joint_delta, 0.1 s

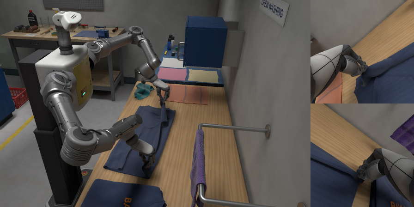R joints 58 70 -78 128 -149 73 -86, 499 -254 878, 3 0 -100, 99 -16 3, 0, tips 17 42 135, 26 54 136, 6 53 136, -11 51 132. L joints 73 76 -83 125 -135 55 -105, 539 236 960, 6 -1 -100, -99 15 -6, 0, tips 19 -51 133, 27 -55 136, 4 -47 133, -11 -50 131. Torso joints 762. Base. Camera 624 -1138 1749, -9 86 -51, 99 10 1

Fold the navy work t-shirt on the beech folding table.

R488496496515475514513501t505536482i494481491m500487493r500501500 L470509492548429514553500t503471484i492523490m502506496r500499500
